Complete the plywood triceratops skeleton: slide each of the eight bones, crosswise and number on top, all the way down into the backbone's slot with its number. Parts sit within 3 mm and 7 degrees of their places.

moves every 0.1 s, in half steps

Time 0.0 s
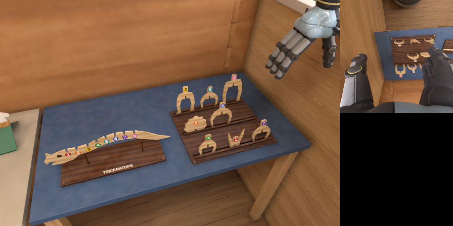C543 R602598405500600500401500485152t500408676i530590678m500590678r470590678e607473305

hold
R498502500t500503500i500497500m500497500r500497500
R496506499t500507500i500493500m500493500r500493500
R494512499500502500500t500510500i500490500m500490500r500490500
R490520500500506500500t500511500i500489500m500489500r500489500
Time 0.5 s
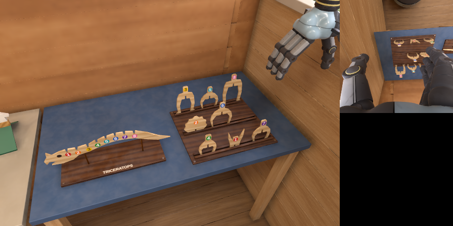C543 R602600405500600500401500485146t500414677i530583679m500583679r470583679e606473305

R484528502500510500500t500509499i500490499m500490499r500490499
R480534501500514500500t500508499i500489499m500489499r500489499
R482534501500518500500t500506500i500489500m500489500r500489500
R482532499500520500500t500506500i500489500m500489500r500489500
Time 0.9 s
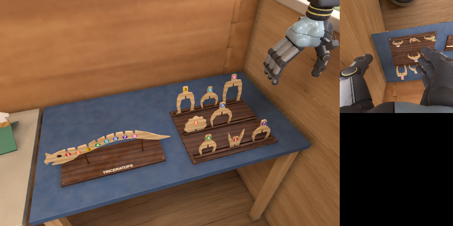C543 R598605406500600499400500493124t500423676i530571678m500571678r470571678e605475308

R482532499500520500500t500507500i500489500m500489500r500489500
R482530499500520498500t500508500i500489500m500489500r500489500
R484530502500520498500t500509499i500489500m500489500r500489500
R484528502500520500500t500509499i500488500m500488500r500488500
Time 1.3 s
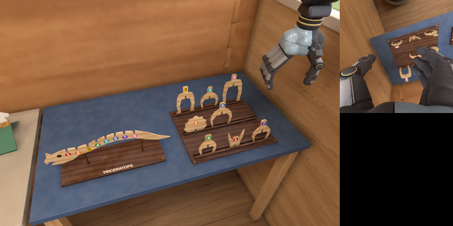C543 R595612406501600499400501508104t500431676i530558678m500558678r470558678e603477312

R484530500500520500500t500510500i500488500m500488500r500488500
R484530500500520500500t500510500i500488500m500488500r500488500
R482530499500520500500t500511500i500488500m500488500r500488500
R482528501500518500500t500510500i500488500m500488500r500488500
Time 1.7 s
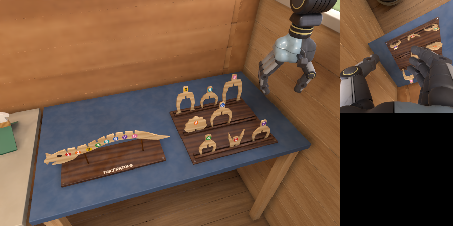C543 R591619406501600499403501524077t500443676i530543678m500543678r470543678e600479315

R484528502500518500500t500510500i500488500m500488500r500488500
R484530500500520500500t500510500i500488500m500488500r500488500
R484532500500520500500t500511500i500488500m500488500r500488500
R482530499500520498500t500512500i500495500m500495500r500495500
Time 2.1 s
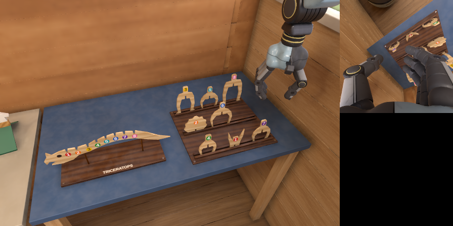C543 R588625406501600498407501537052t500454676i530529678m500529678r470529678e597481319

R482528501500520498500t500512500i500495500m500495500r500495500
R484528502500520500500t500512500
R484530502500520500500t500512500
R486530500500520500500t500501500
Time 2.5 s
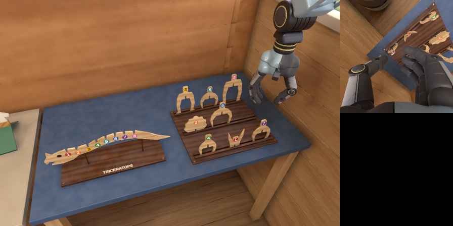C543 R584631406501600498414502550034t500467676i530524678m500524678r470524678e594484323

R482528499500518500500t500503498i500497499m500497499r500497499
R482528499500518500500t500502500i500499500m500499500r500499500
R484530502500520500500t500505500
R484530502500520498500
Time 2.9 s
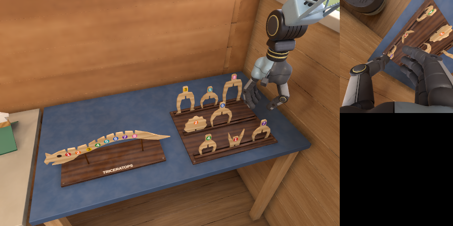C543 R581637406501600498421502562030t500470676i530523678m500523678r470523678e591486326

R484530502500520498500t500504500
R482530499500520500500t500503499i500498499m500498499r500498499
R484530500502520500500t500506498i500496499m500496499r500496499
R482528499502520500500t500501500i500499500m500499500r500499500
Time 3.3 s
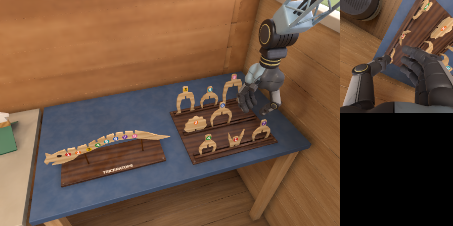C543 R577643406501600498431503573024t500474675i530522677m500522677r470522677e587489330

R482530499500520500500i500502501m500502501r500502501
R484530502500520500500
R484530502500520500500
R484528500500520500500i500501500m500501500r500501500
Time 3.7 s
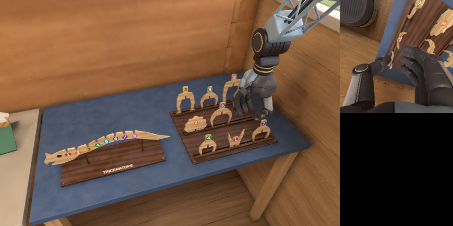C543 R574649406501600498442503582026t500474675i530523678m500523678r470523678e583493333

R484530500500518500500
R484530502500518500500
R482530501500520498500
R482530499500520498500
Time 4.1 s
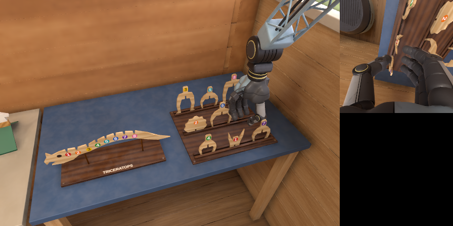C543 R570656407501600497454503589026t500474675i530524678m500524678r470524678e578497336

R482530499500520500500
R484532500500520500500
R486536500500518500500
R486536500500516500500
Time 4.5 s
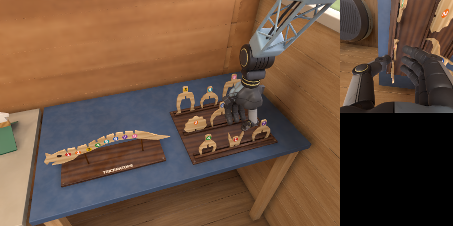C543 R567662407501600497467504594026t500474675i530524678m500524678r470524678e574501340

R490532497500512500500
R496526497
R498518498502502500500
R500512498
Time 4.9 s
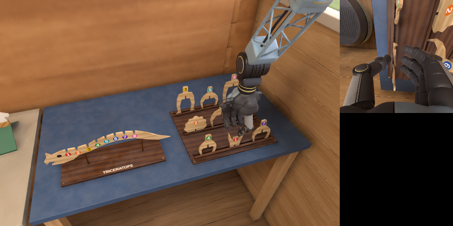C543 R565668406501600497472504596026t500474675i530524678m500524678r470524678e572504342

R500506498
R500502500
hold
hold
R500502500i500499500m500499500r500499500
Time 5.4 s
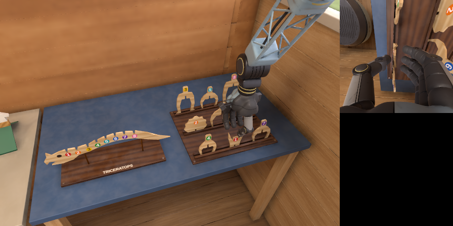C543 R565669406501600497473503596026t500474675i530524678m500524678r470524678e572505342

R501512496t500503500i500496500m500496500r500496500
R499526494504500501500t500504500i500495500m500495500r500495500
R500540490i500495500m500495500r500495500
R501546490t500504500i500495500m500495500r500495500
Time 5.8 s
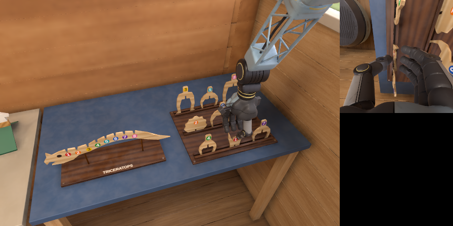C543 R565674405501600499473501596019t500477675i530519678m500519678r470519678e572507344

R503540492502502502500t500504501i500495500m500495500r500495500
R503528496t500504501i500495500m500495500r500495500
R501512496t500504500i500495500m500495500r500495500
Rt500506500i500495500m500495500r500495500
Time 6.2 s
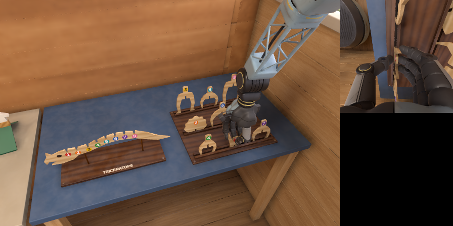C543 R566680404500600499473501596009t500481676i530514678m500514678r470514678e572510347

R500500498t500506500i500495500m500495500r500495500
Rt500505500i500494500m500494500r500494500
Rt500502499i500499499m500499499r500499499
Rt500506497i500497498m500497498r500497498
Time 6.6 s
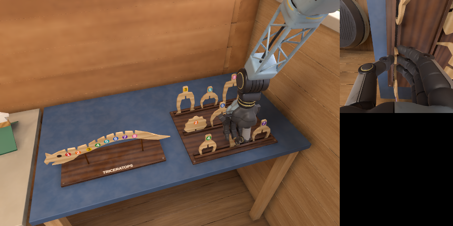C543 R566680404500600499473500596003t500484677i530510679m500510679r470510679e572510347

Rt500511494i500496497m500496497r500496497
Rt500512495i500495498m500495498r500495498
Ri500494498m500494498r500494498
hold
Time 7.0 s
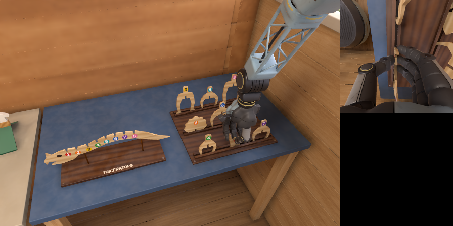C543 R566680404500600499473500596001t500486675i530510678m500510678r470510678e572510347

R500498500
R500484500
R498462502
R490430502500496500500
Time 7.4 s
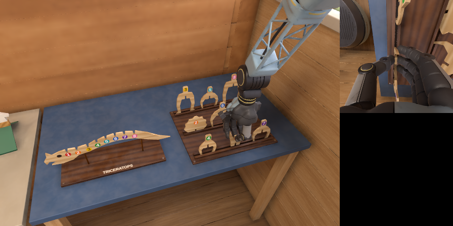C543 R566677404500600499473501596001t500485676i530510678m500510678r470510678e572508345

R477408503500494500500
R458400500500488500500
R438404497500484500500
R418416494500478500500
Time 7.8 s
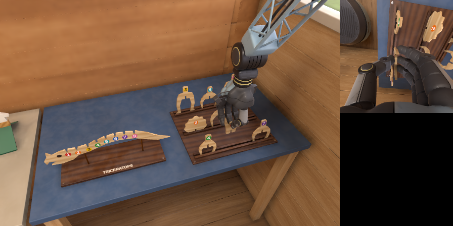C543 R558657404500600500466500594001t500485676i530510678m500510678r470510678e571496335

R404430490500474502500
R395446486500470502500
R393456486500468502500
R387466485500468502500
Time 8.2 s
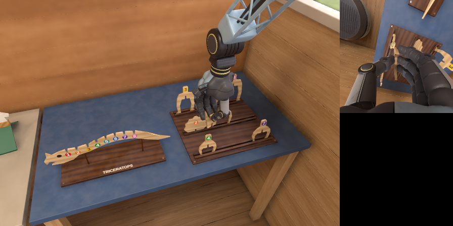C543 R534644401499600500445499584001t500486676i530510678m500510678r470510678e565491327

R387472485502468502500
R383478482502468502500
R383480482501468504500
R383486482499468504500
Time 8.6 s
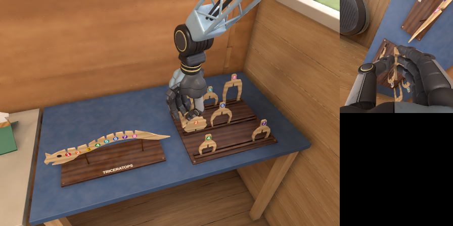C543 R510640398497600501428497569001t500486676i530510678m500510678r470510678e557491325

R385490483502466502500
R382494480502466502500
R382496480501466504500
R383496482501468504500
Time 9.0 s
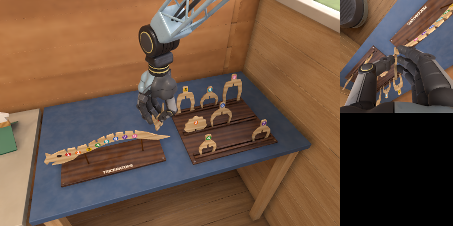C543 R486638394495600500413496550001t500486676i530510678m500510678r470510678e549495325

R385500483502468502500
R384500480502466502500
R382502478501466504500
R383502482501468504500
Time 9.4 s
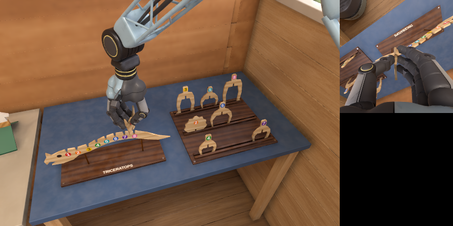C543 R462639390493600500404494528001t500486676i530510678m500510678r470510678e539502327

R384504480501468504500
R384504480501466504500
R384504480501466504500
R383502482502466502500
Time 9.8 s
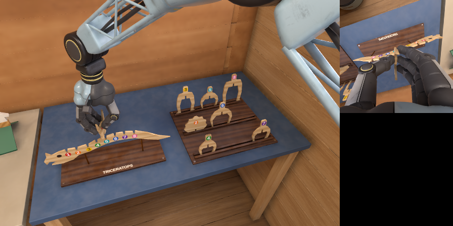C543 R438639386492600498400492504001t500486676i530510678m500510678r470510678e528512329

R381504482504468503500
R384506480503468505500
R388512479501468504500
R401526483501472504500
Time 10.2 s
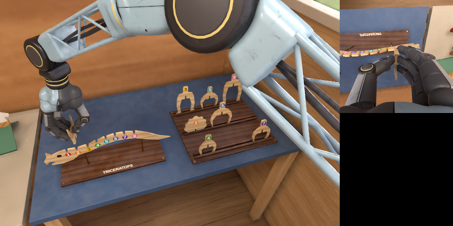C543 R415641382491600497402491481001t500486676i530510678m500510678r470510678e515527329

R421542488502478502500
R455542493502486502500
R484532498
R500516502
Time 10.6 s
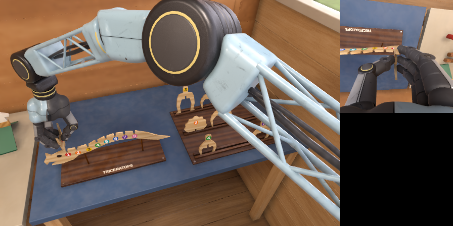C543 R406649381491600497404490473001t500486676i530510678m500510678r470510678e507540329

hold
hold
hold
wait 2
R500502500
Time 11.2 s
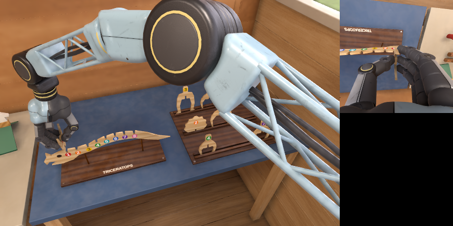C543 R406649381490599497404490473001t500486676i530510678m500510678r470510678e507540329

R500506500500500498500
R500510500503500496500
R500512500
R500514500500500498500
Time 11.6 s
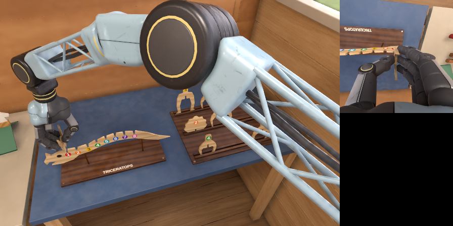C543 R406651381492600498404492473001t500486676i530510678m500510678r470510678e506541328

R502512500
R500512500
R500510498
R500512500
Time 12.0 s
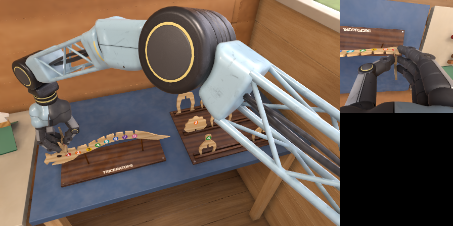C543 R406654381492600498404492473001t500486676i530510678m500510678r470510678e505543329

R500512500
R500512500
R502510500
R502512500
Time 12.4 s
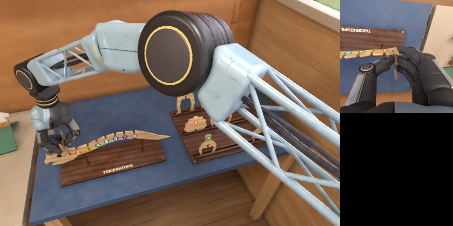C543 R406656381492600498404492473001t500486676i530510678m500510678r470510678e505544329

R502512500
R500512498
R500510500
hold
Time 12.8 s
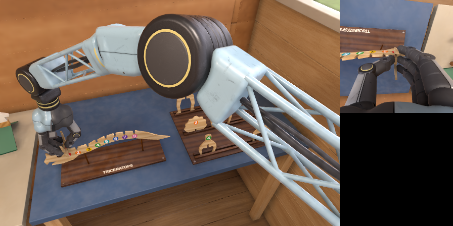C543 R406659381492600498404492473001t500486676i530510678m500510678r470510678e504546329

hold
hold
hold
hold
R500502500t500505498i500497499m500497499r500497499
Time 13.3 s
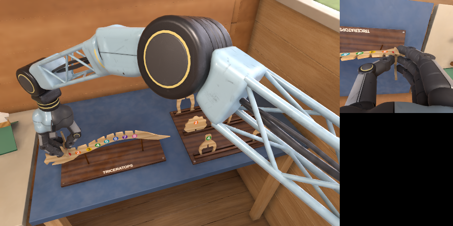C543 R406659381492600498404492473001t500486676i530510678m500510678r470510678e504546329

Rt500499500i500499500m500499500r500499500
Ri500501500m500501500r500501500
hold
R502498500t500500499i500502500m500502500r500502500
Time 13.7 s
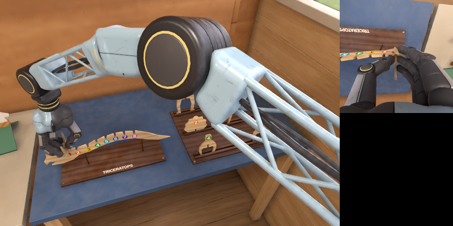C543 R406659381492600498404492473004t500484676i530511678m500511678r470511678e504546329

R502494500t500499500
R500480500t500495500i500505500m500505500r500505500
R502464500t500491500i500509500m500509500r500509500
R508436503500504500500t500490500i500511500m500511500r500511500
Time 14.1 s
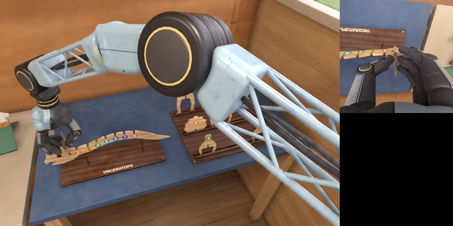C543 R406655381492600498404492473012t500480676i530515678m500515678r470515678e505544329

R519418511500508500500t500494500
R540418530500516500500
R566438548498526500500
R584468561498532498500
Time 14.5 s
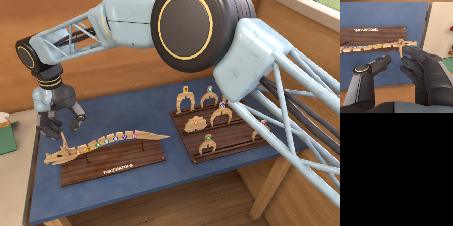C543 R412642385492600499402492481025t500474676i530523678m500523678r470523678e511532329

R589488566498536498500
R589502566498538498500
R593504569498538498500
R595504569498536498500
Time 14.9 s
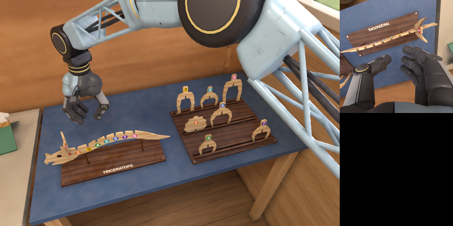C543 R432640400493600500401493510026t500474676i530524678m500524678r470524678e521527334

R593504569498536498500
R593506569500538498500
R591504568500538498500
R593502567500538498500
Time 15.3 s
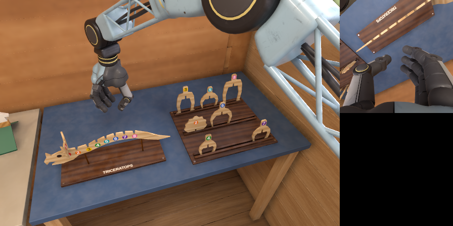C543 R449641413494600501406494533026t500474676i530524678m500524678r470524678e529524338

R593506569498536498500
R591506568498536500500
R593506569500538498500
R593504567500538498500
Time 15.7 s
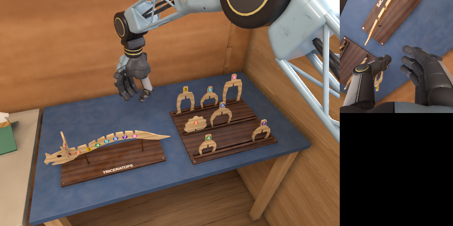C543 R470642429495600502420495559026t500474676i530524678m500524678r470524678e536525343

R591504566500536498500
R593504569500536498500
R593504569500538498500
R593506567498538498500
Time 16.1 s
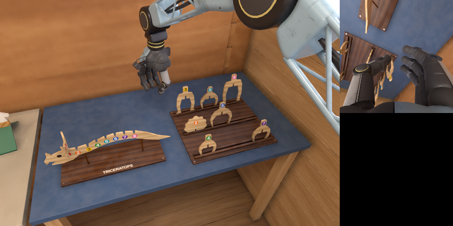C543 R487643441497600502435496576026t500474676i530524678m500524678r470524678e543528348

R591506568498536500500
R591506568500536500500
R589506566500536498500
R580512559500534498500
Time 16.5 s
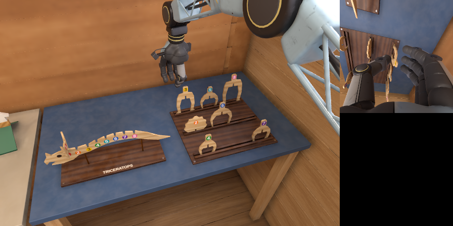C543 R508644456498600502461498592026t500474676i530524678m500524678r470524678e550535354

R566520546500526498500
R544524527500516498500
R519524509
R504514501502502500500
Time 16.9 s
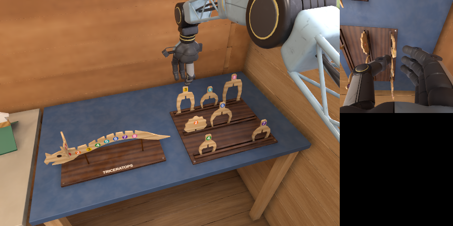C543 R517648463500600501473499596026t500474676i530524678m500524678r470524678e553541358

R500506498
hold
hold
R500510500502500500500t500502500i500498500m500498500r500498500
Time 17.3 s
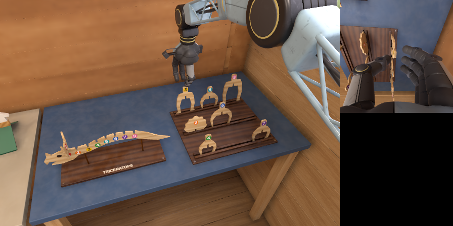C543 R517649463499600502473498596026t500474676i530524678m500524678r470524678e553540358

R503522496504500503500t500505500i500494500m500495500r500495500
R505534495506500503500
R505538495t500505500i500494500m500495500r500495500
R503532494t500505500i500494500m500494500r500494500
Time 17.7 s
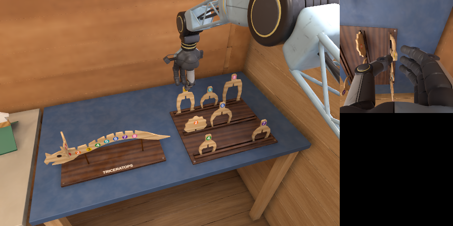C543 R518655462498600505473495596017t500479676i530518678m500519678r470519678e553540358

R501522494t500505500i500494500
R501508492t500505500i500494500m500494500r500494500
R501502492t500505500i500494500m500494500r500494500
R501498494t500505500i500494500m500494500r500494500
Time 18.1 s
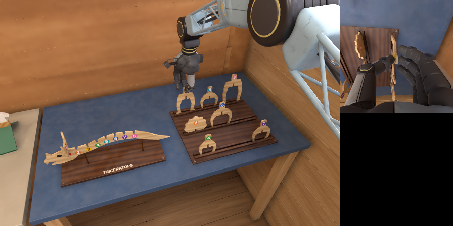C543 R518658461498600505473495596005t500484676i530512678m500513678r470513678e553540358

R503498494t500505500i500495500m500494500r500494500
Rt500502499i500499499m500498499r500499499
Rt500506497i500498498m500496497r500498498
Rt500510495i500497497m500494496r500497497
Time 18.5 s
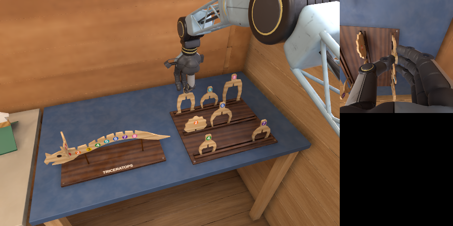C543 R519658460498600505473494596002t500486676i530508678m500512679r470508678e553538357

Rt500510495i500496498m500493497
Rm500491497r500497499
hold
R500498500
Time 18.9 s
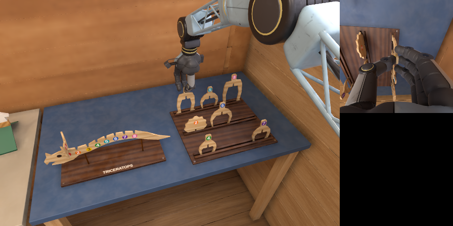C543 R519658460498600505473495596001t500488674i530504676m500513679r470505676e553539358

R500484500t500507497i500499500
R498464502m500490496
R494432501500498500500
R486408496500494500500
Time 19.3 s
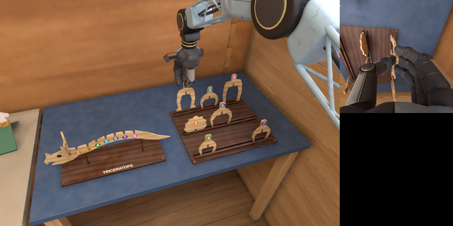C543 R518651460498600505473494596001t500488674i530503676m500513679r470504676e554535356

R472394484500486502500
R456398471500478502500
R441410459502472502500
R431424449502468500500
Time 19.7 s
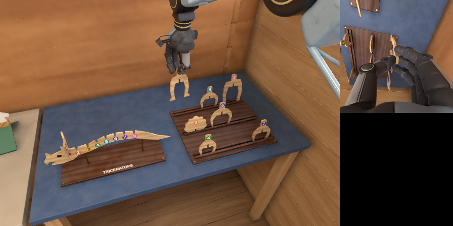C543 R508629454495600506457493590001t500488674i530503676m500513679r470504676e553523350

R422438440500464502500
R418450437500462502500
R418462437500460502500
R419470435502460502500
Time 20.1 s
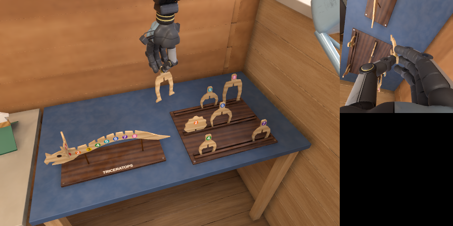C543 R491619441493600505434491575001t500488674i530503676m500513679r470504676e550513342

R417476435501460504500
R419480433499460504500
R419484433500460502500
R417490433502460502500
